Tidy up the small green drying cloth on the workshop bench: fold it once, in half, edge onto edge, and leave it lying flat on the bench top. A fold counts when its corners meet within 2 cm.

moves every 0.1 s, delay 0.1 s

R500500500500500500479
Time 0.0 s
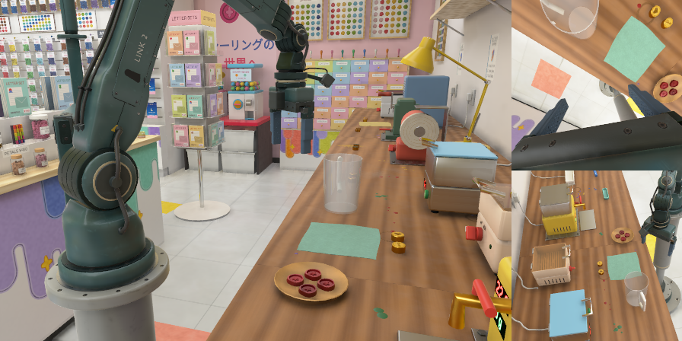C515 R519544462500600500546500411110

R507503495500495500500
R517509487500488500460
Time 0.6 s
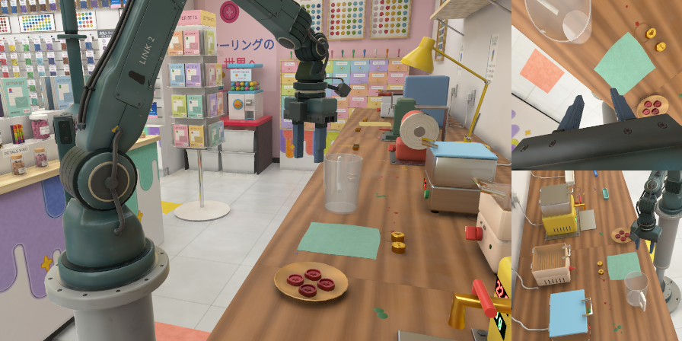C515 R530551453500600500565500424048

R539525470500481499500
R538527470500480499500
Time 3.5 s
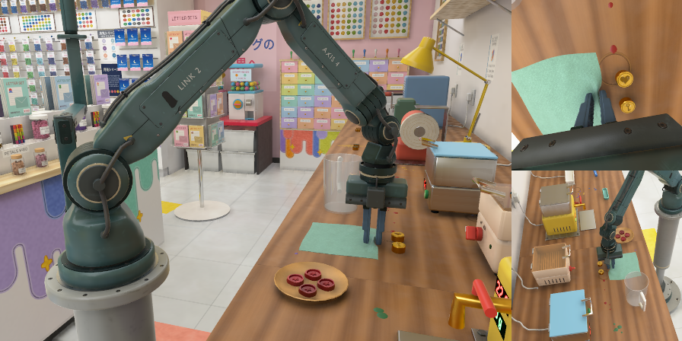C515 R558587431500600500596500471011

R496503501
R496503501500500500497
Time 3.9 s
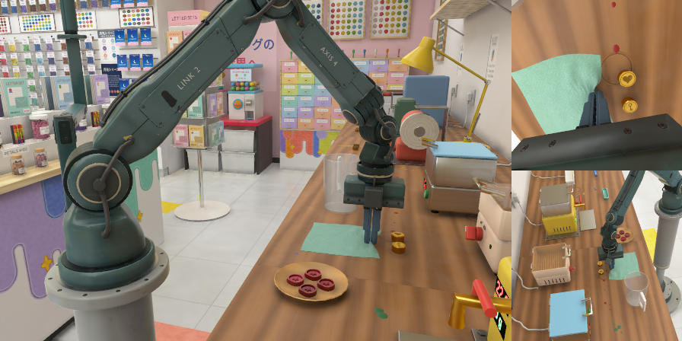C515 R557587432500600500596500470002

hold
hold
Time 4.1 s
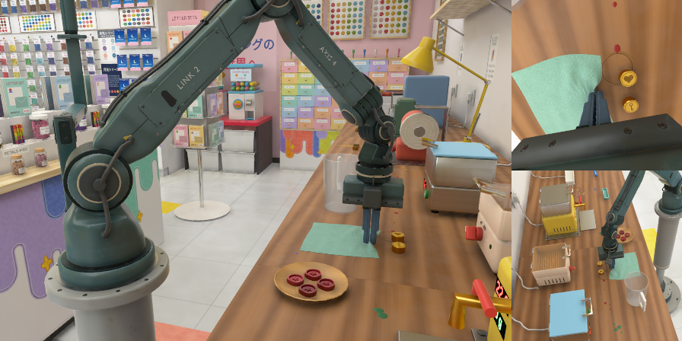C515 R557587432500600500596500470002

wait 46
R498498500
R496488501
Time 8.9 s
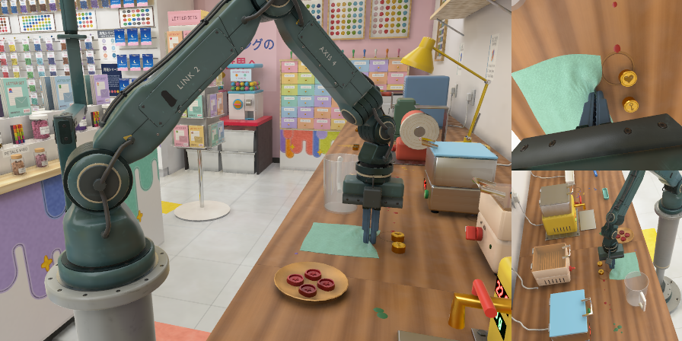C515 R557587432500600500596500470002

R495482502
R495483502
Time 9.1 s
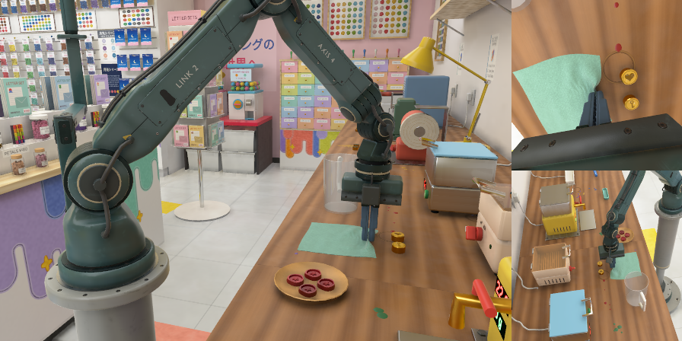C515 R556585432500600500596500471002

R495491501
hold
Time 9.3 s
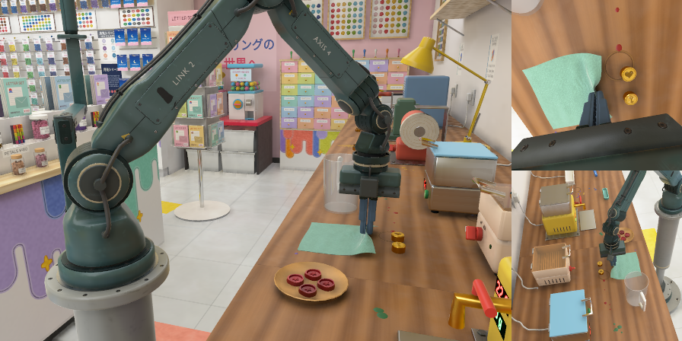C515 R555582432500600500596500471002

R499499500
hold
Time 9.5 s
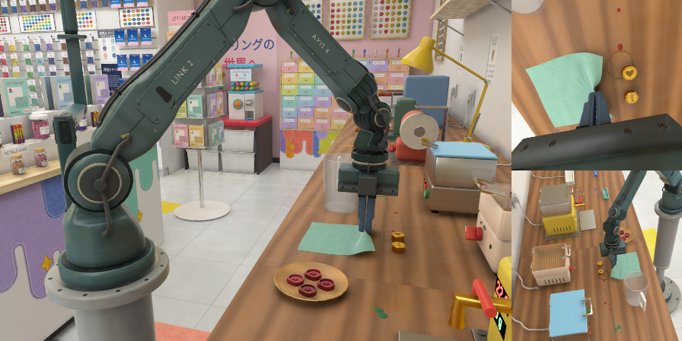C515 R554581433500600500596500471002

hold
R491491503497500492500
R481483507495500485500
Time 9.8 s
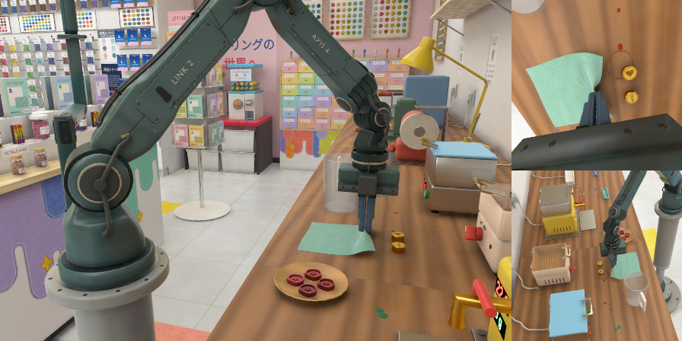C515 R554581433500600500596500470002

R472481510494500480500
R470487510494501480500
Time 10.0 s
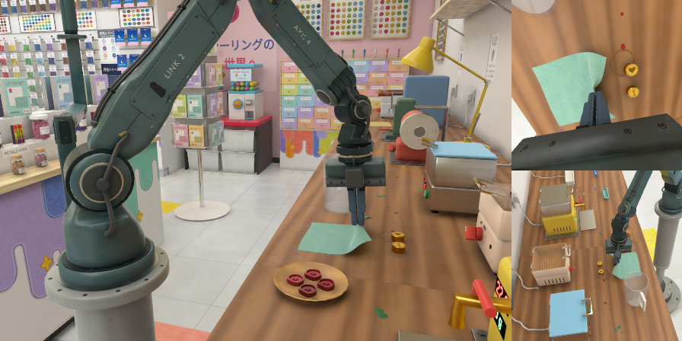C515 R550577434512599496595487471002

R468496510493501481500
R468504511493501481500
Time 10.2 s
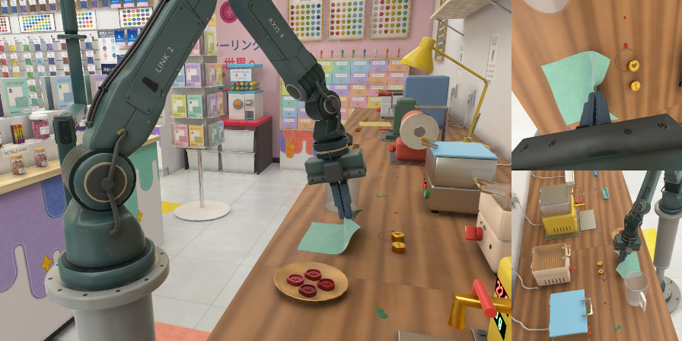C515 R544575436526596492592473471002

R471512510494500483500
R475517508496500485500
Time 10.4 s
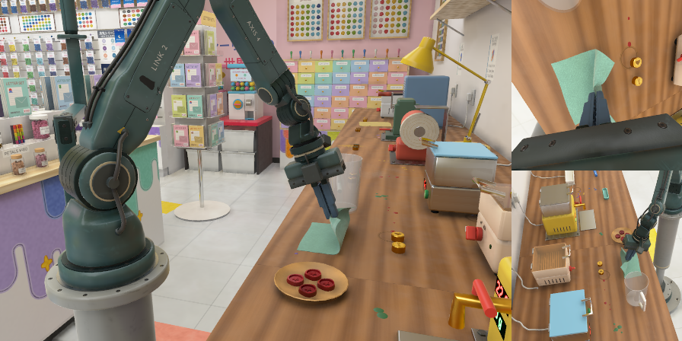C515 R538576438538592488587460472002

R480518506497500491500
R486516505
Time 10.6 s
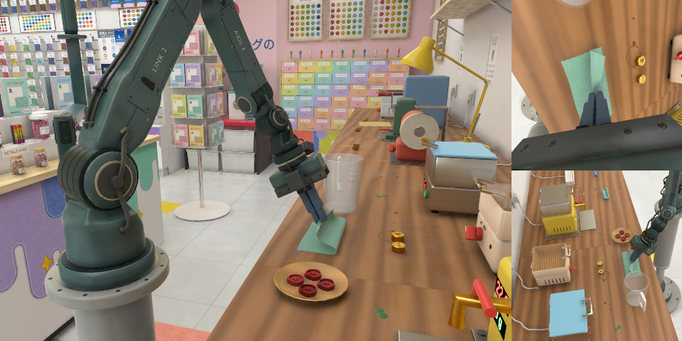C515 R533580440546587485583451473002

R493509503
hold
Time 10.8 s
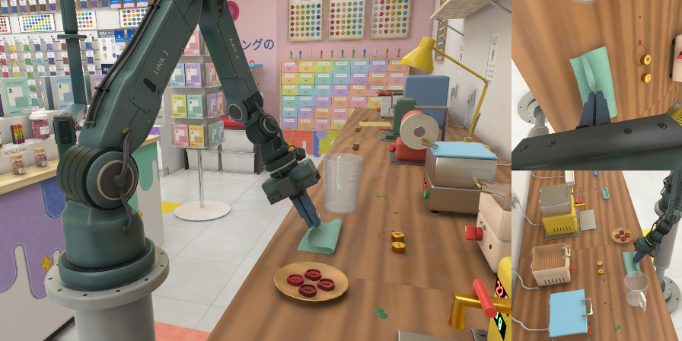C515 R531582440548587484582450474002

hold
R500500500
hold
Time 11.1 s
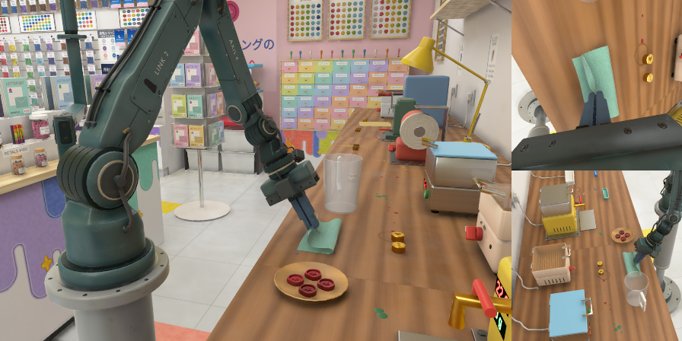C515 R530583441547587484583450474002

R500500500500500500536
hold
hold
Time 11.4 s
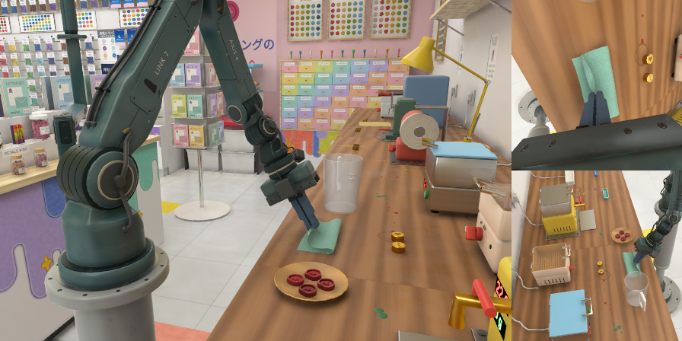C515 R530583441547587484583450474002

hold
hold
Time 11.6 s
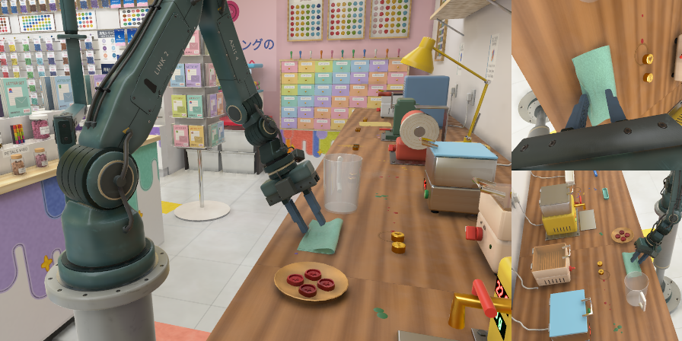C515 R530583441547587484583450474038

hold
R497495501
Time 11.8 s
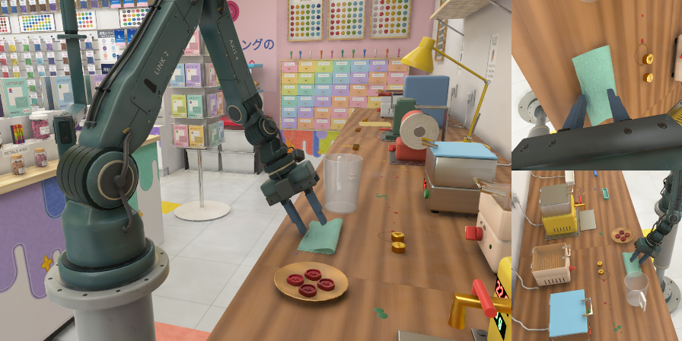C515 R530583440547587484583450474038

R491485503
R484471505500500500527
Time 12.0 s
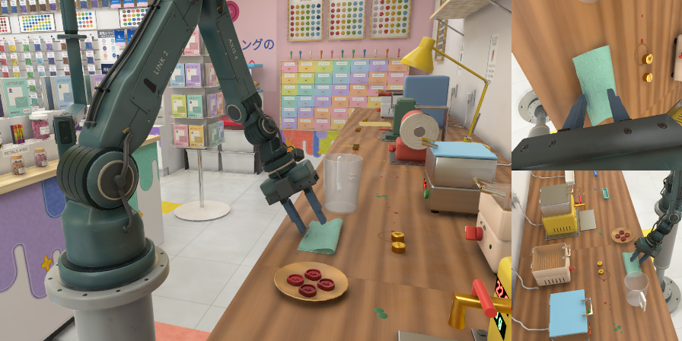C515 R530582441547587485583450474038

R478460507
R476455507500500500540
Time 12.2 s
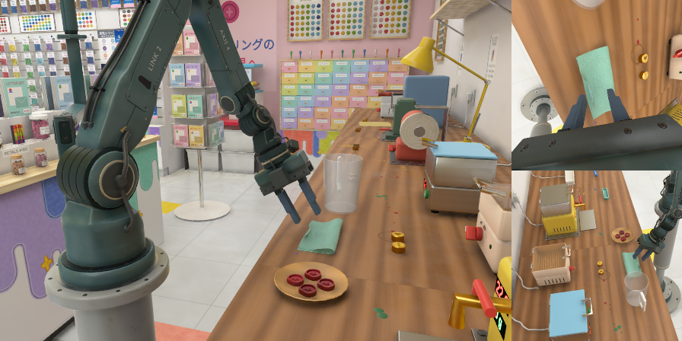C515 R526575442547587485583450474038

R476457507500500500540
R482468505500500500540
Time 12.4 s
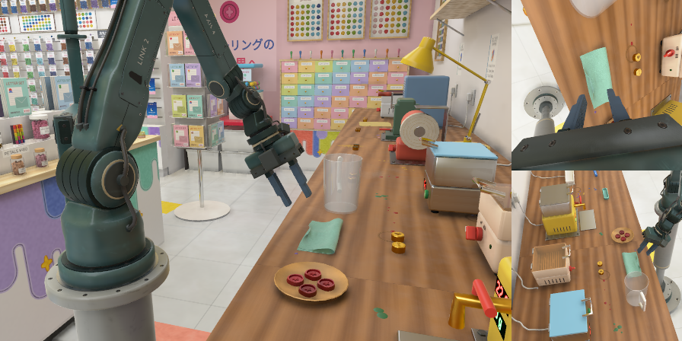C515 R521566443547587485583450474046

R491484503500500500533
R498495501
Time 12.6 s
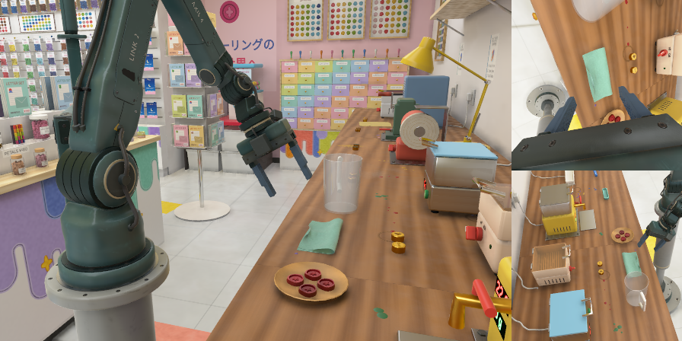C515 R518560444548587485583450474088

hold
hold
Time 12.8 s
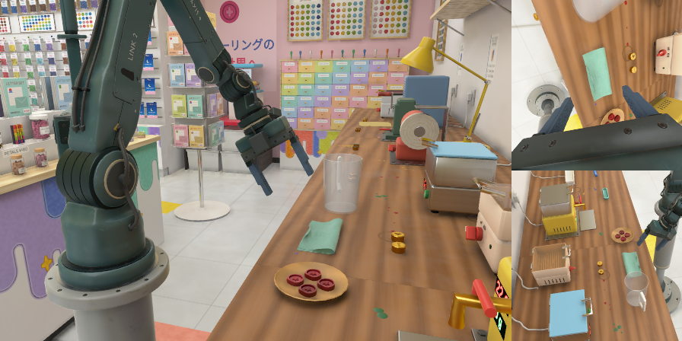C515 R518560444547587485583450474090

hold
hold
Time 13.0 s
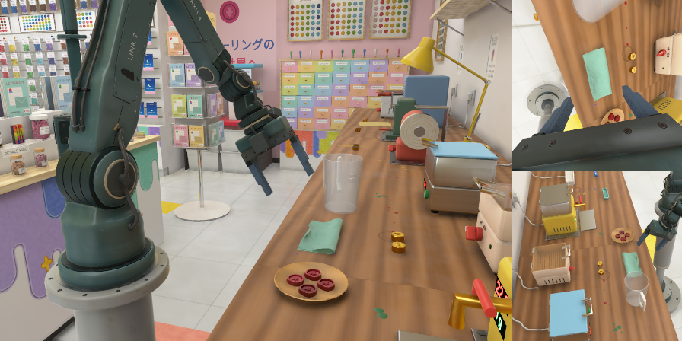C515 R518560444547587485583450474090

hold
hold
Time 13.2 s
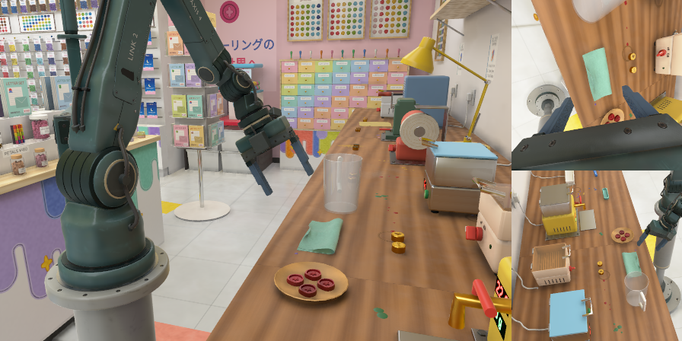C515 R518560444548587485583450474090

hold
hold
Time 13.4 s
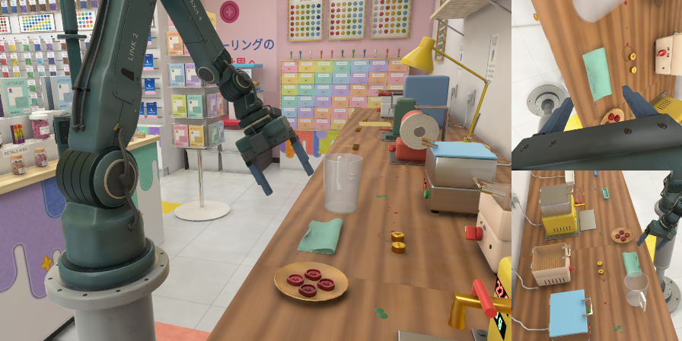C515 R518560444548587485583450474090

done
